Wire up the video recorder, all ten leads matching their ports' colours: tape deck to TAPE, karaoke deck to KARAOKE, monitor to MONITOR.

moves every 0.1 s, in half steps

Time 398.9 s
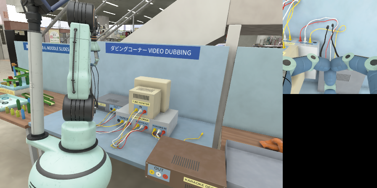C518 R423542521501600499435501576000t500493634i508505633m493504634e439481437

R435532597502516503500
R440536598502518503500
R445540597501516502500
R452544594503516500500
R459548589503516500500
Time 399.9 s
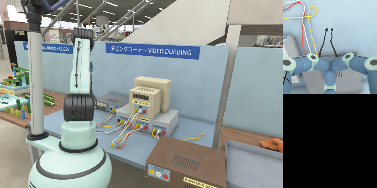C518 R400566564500600499457501590000t500493634i508505633m493504634e424502481

R482568516501506502500
R483570500501504502500
R483572487
R484574475
R486574463
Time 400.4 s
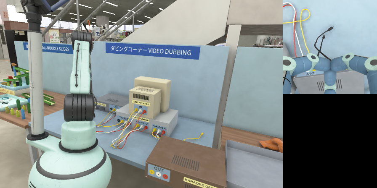C518 R395586563500600500459500591000t500493634i508505633m493504634e422504483

R486576453500498500500
R484576447500496500500
R481576444
R480578443500496500500
R479578441500494500500
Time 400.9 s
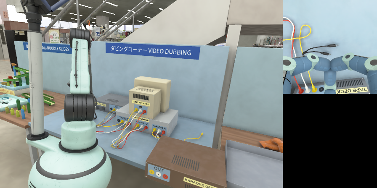C518 R391607549500600500457500590000t500493634i508505633m493504634e420502480

R481578440500494500500
R480580438500494500500
R481578440500494500500
R481576440500492500500
R482576441498492501500
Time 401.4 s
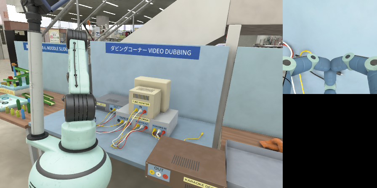C518 R385628532501600500451500587000t500493634i508505633m493504634e415504480

R480576443498494501500
R483572446500494500500
R485564452501494502500
R487558458501496502500
R488550464500496500500
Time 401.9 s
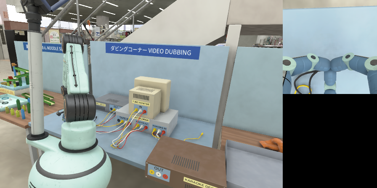C518 R381647519500600501447500585000t500493634i508505633m493504634e408510484

R490544470
R492534476500498500500
R494526482500498500500
R496520488
R497514492i490494493
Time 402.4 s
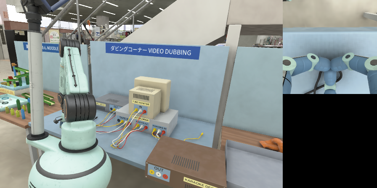C518 R379656513501600500445500583000t500493634i508505633m493505634e403515487

Rt500503496i495497495m505497495
Rt500494498i504502498m496502498
Rt500487499i510505499m490505499
Rt500487500i511506500m489506500
Ri508504501
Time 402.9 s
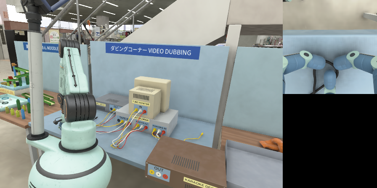C518 R379657512500600500445500583014t500484632i513507632m488507632e403515487

Rt500498500i503502501
Rm499501500
R501500502
R504500509
R505496516
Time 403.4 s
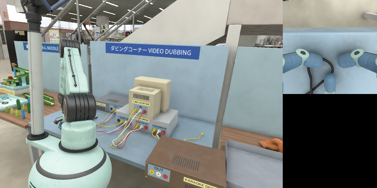C518 R379657513500600500445500583025t500480633i518510633m482511632e403516487

R506488518
R505476516
R503458510
R502448506
R501464502
